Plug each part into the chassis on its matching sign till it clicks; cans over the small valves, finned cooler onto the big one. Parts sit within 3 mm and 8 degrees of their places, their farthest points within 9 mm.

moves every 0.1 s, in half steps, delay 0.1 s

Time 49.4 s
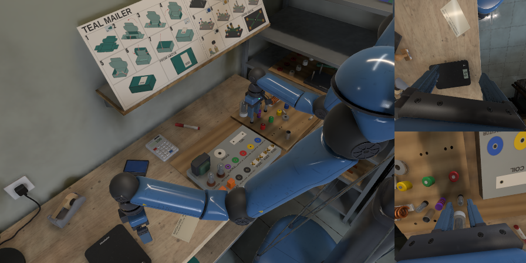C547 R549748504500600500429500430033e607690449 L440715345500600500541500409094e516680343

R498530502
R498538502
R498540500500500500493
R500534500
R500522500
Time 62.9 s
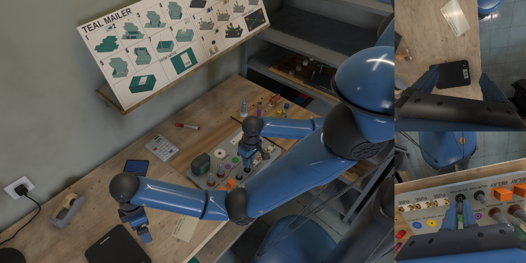C547 R534747426500600500429500430016e613693428 L440715345500600500541500409094e516680343

hold
hold
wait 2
R500508502
R500516502
R500516500
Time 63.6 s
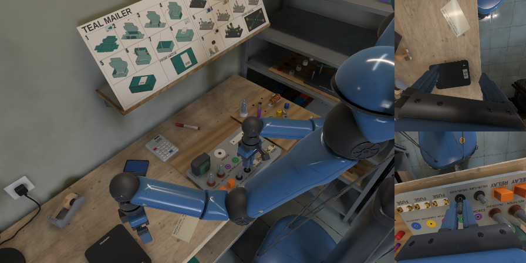C547 R534748426500600500429500430016e613693428 L440715345500600500541500409094e516680343

R500514500
R500514500
R500514500
R500514500
R500516500
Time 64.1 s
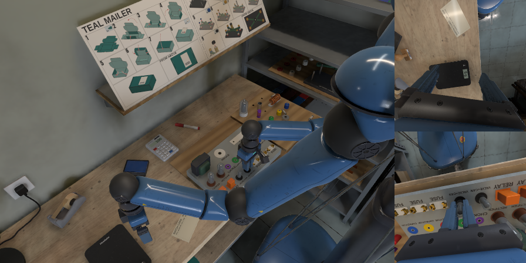C547 R534753426500600500429500430016e613693428 L440715345500600500541500409094e516680343

R500516500
R500518500
R500522500
R502524500
hold
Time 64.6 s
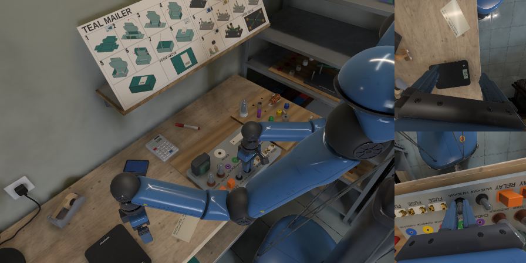C547 R534753426500600500429500430016e613693428 L440715345500600500541500409094e516680343

hold
R500512500500500500510
R500502500500500500513
hold
R500500500
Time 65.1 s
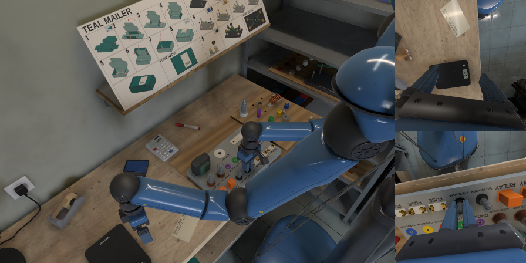C547 R534753426500600500429500430016e613694428 L439715345500600500541500409094e516680343

hold
hold
hold
R500498500
R500486500
R500472500
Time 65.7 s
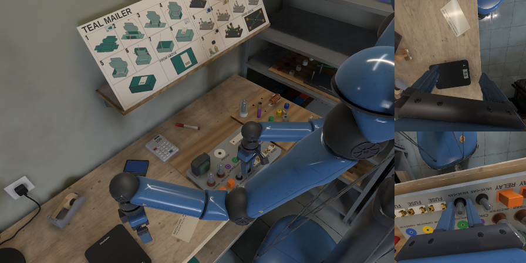C547 R534753426500600500429500430029e614693428 L440715345500600500541500409094e516680343

R502454500
R504442502
R515450513
R530464527500500498510
R552480549
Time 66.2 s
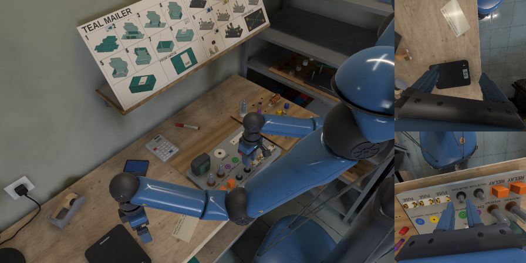C547 R536741428500600500429500430029e616694429 L440715345500600500541500409094e516680343

R573490568500500500500
R584500575
R586504577
R586508579
R586512579
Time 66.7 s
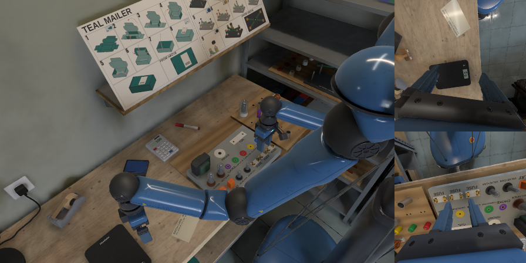C547 R557739447500600499429499430039e634694427 L440715345500600500541500409094e516680343

R586516579
R584518579
R580522575
R571524566
R558524553
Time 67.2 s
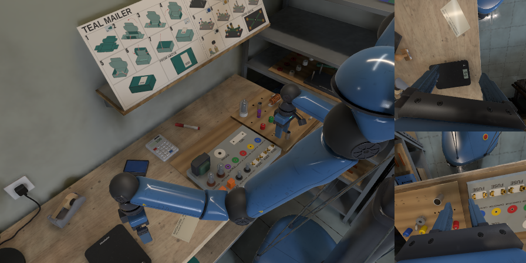C547 R579744468500600499429499430039e641693418 L440715345500600500541500409094e516680343

R543524540
R526522524
R513518513
hold
R500502502
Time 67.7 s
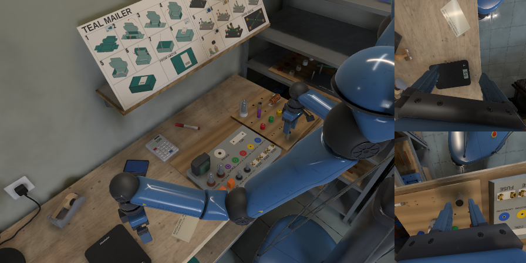C547 R588749476500600500429500430039e640693415 L440715345500600500541500409094e516680343

hold
hold
hold
R500512500
R500524500
R500530500
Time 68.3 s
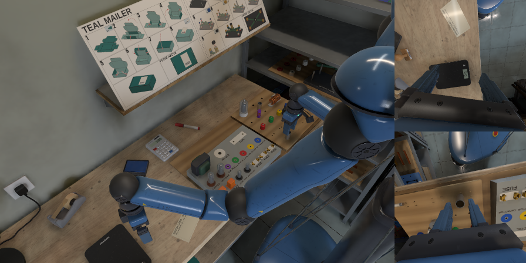C547 R587752476500600500429500430039e640693415 L440715345500600500541500409094e516680343

R502532500500500500493
R502526500
R500518500
hold
R500502498
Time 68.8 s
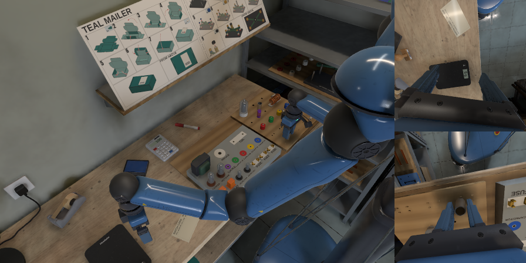C547 R588758476500600500429500430032e640693416 L440715345500600500541500409094e516680343

R500500500500500500468
hold
hold
hold
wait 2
R498486496
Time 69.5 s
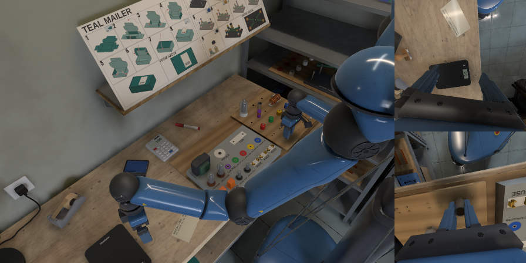C547 R587758476500600500429500430022e640693416 L440715345500600500541500409094e516680343

R491472489
R470460471
R448452451
R429452436
R418454423
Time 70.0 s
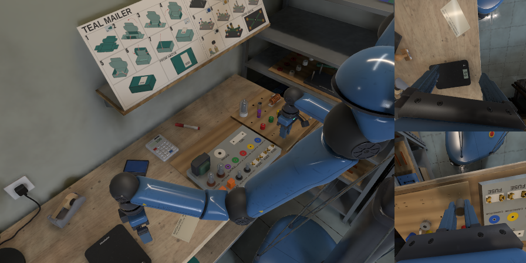C547 R577748466501600501429501430022e641693419 L440715345500600500541500409094e516680343

R413460416
R409466416
R409470416
R409472414
R407476412
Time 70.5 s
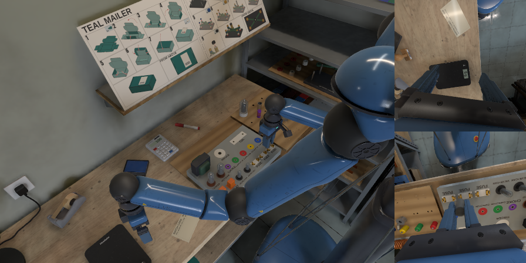C547 R552738443501600501429501430022e629695428 L440715345500600500541500409094e516680343

R407480412
R409484416
R416488421
R429496434
R444504449
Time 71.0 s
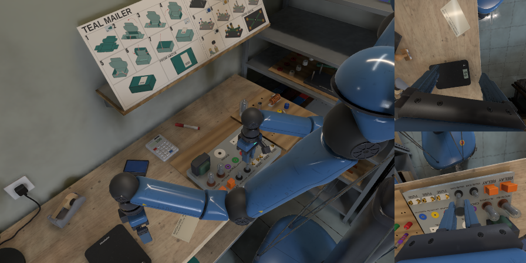C547 R529735421501600500429501430022e607692427 L439715345500600500541500409094e516680343

R466508469
R483510485
R495508494
hold
hold
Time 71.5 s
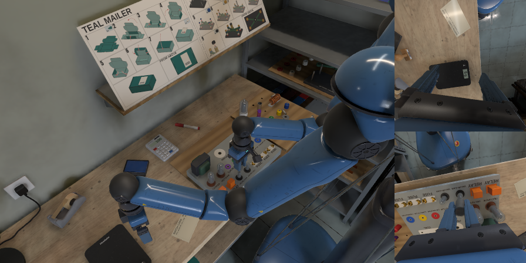C547 R524737416500600500429500430022e602691425 L440715345500600500541500409094e516680343

hold
hold
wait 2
R500508502
R500514502
R502516500
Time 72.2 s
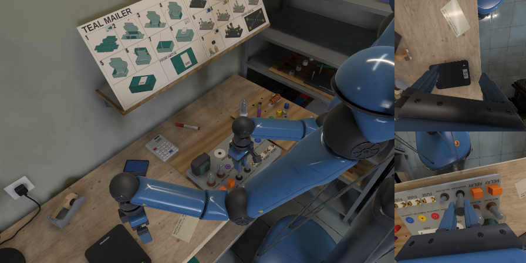C547 R524739417501600500429500430022e602691426 L440715345500600500541500409094e516680343

R500516500
R500516500
R500516500
R500522500
R500528500
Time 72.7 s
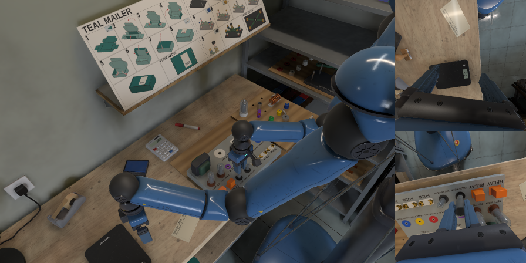C547 R524744417500600500429500430022e603691426 L440715345500600500541500409094e516680343

R502528500
R502526500
R500524500
R500522500
R500516500
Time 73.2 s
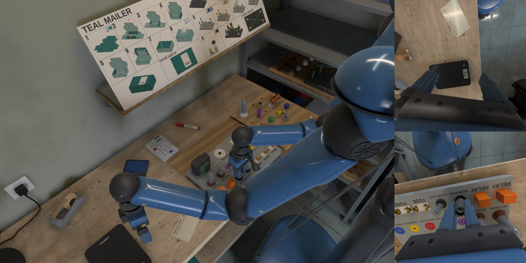C547 R524751417500600500429500430022e603691426 L440715345500600500541500409094e516680343

R500512500
R500506500
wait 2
R500502500500500500510
R500500500500500500508
hold
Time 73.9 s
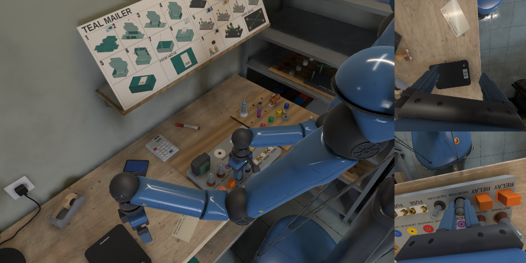C547 R524753417500600500429500430024e603691426 L440715345500600500541500409094e516680343

hold
hold
R502500500500500500504
R502490500
R500476500
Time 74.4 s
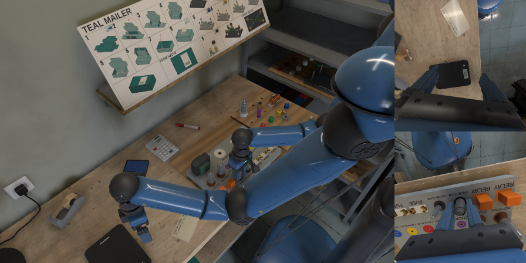C547 R524753417500600500429500430030e603691426 L440715345500600500541500409094e516680343

R500460502
R501450506
R508454527
R519468558
R531482589500500500505
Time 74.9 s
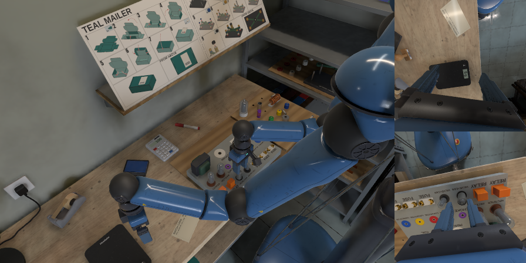C547 R525742421500600500429500430034e605692427 L439715345500600500541500409094e516680343

R537490609
R540496620
R542500624
R540500622
R540502622
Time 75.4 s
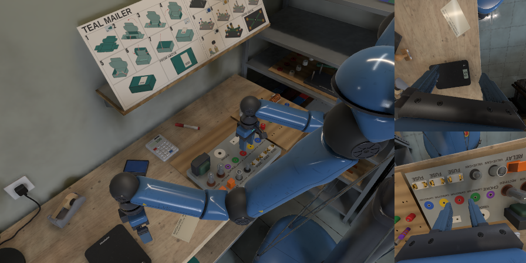C547 R536740452500600499429499430039e613693433 L440715345500600500541500409094e516680343

R540504622
R540506624
R540508624
R540510624
R538510624
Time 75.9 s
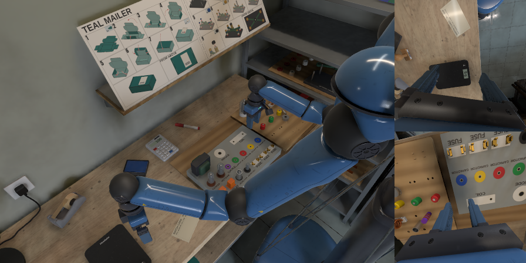C547 R547741486500600499429499430039e611692441 L440715345500600500541500409094e516680343

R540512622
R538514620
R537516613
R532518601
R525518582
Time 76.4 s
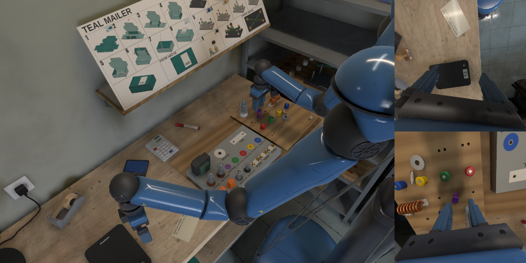C547 R558745518500600499429499430039e607687457 L440715345500600500541500409094e516680343

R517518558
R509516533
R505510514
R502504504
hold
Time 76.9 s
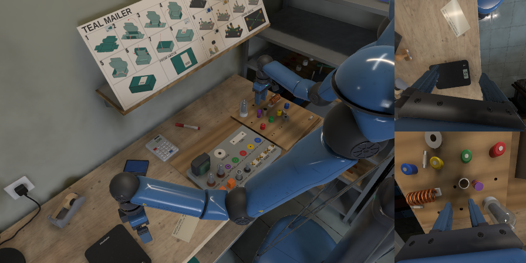C547 R561749529500600500429500430039e606685463 L440715345500600500541500409094e516680343

hold
hold
hold
R503494492500484500500
R507488483500468500500
R514486471500450500500
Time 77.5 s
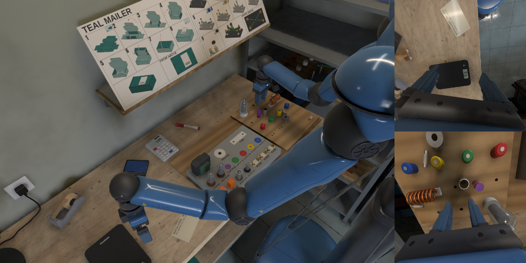C547 R562749528500600500435500424039e607686461 L440715345500600500541500409094e516680343

R517488461500436500500
R517494459500432500500
R517504465500438500500
R512512479500458500500
R505516490500480500500
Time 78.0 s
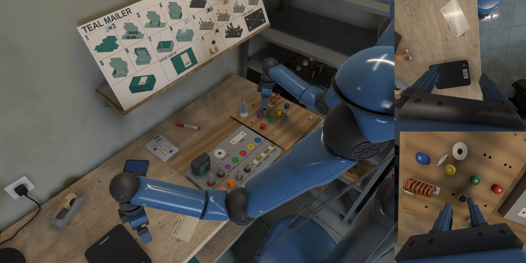C547 R566748518500600500485500401039e612690452 L440715345500600500541500409094e516680343

hold
hold
R500500500500500500500
hold
hold
R502512500
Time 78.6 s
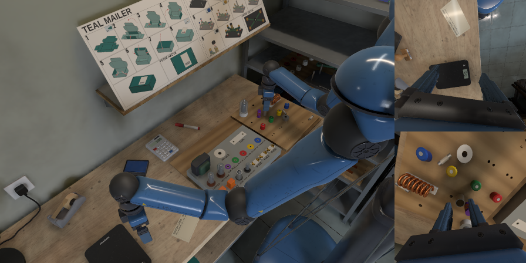C547 R566749518500600500491500400039e612690452 L440715345500600500541500409094e516680343

R502524500
R500530500
R500532500500500500493
R500526500
R500518500
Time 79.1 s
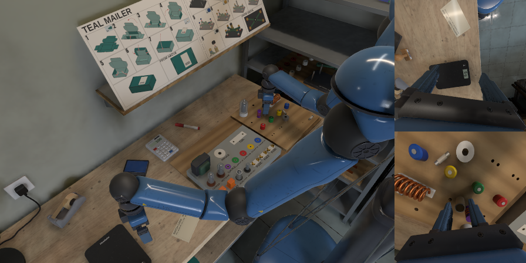C547 R567757518500600500491500400039e612690452 L440715345500600500541500409094e516680343

hold
hold
R502500500500500500468
hold
hold
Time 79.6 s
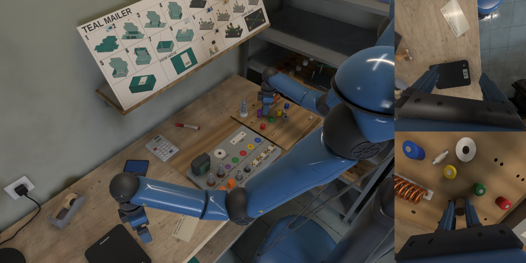C547 R567758518500600500491500400022e612690452 L440715345500600500541500409094e516680343

R500500500
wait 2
R500486500
R500470498
R499452494500502500500
R493440483500504500500
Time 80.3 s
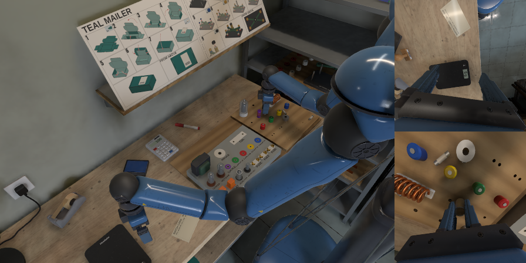C547 R567754517500600500490500400022e612690452 L440715345500600500541500409094e516680343

R485438461500508500500
R477442434500514500500
R469450411498520500500
R464456397498522500500
R461464388498524500500
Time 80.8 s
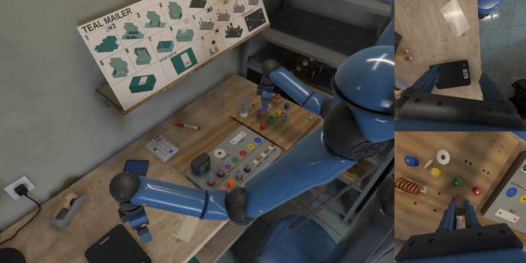C547 R561738501500600501478501403022e615693442 L440715345500600500541500409094e516680343

R460470384498524500500
R458476384498526500500
R458482384498526500500
R458486382498526502500
R458490380500526502500
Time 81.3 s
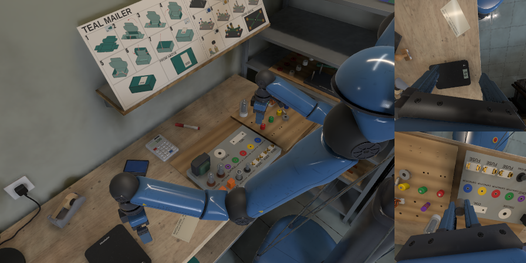C547 R549731469501600500456501410022e618694434 L440715345500600500541500409094e516680343

R458496380498526500500
R458500382498526500500
R459506388498524500500
R463512397498522502500
R471518415498518502500
